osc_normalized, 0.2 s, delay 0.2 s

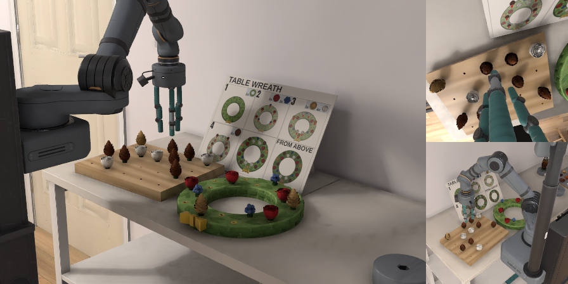R 538 81 128, 0 -1 -100, 49 -87 1, 45. Camera -645 -1271 649, 68 67 -30, 70 -71 1

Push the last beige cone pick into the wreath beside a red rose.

[0.025, 0.300, -0.006, 0.000, 0.000, 0.000, 0.29]
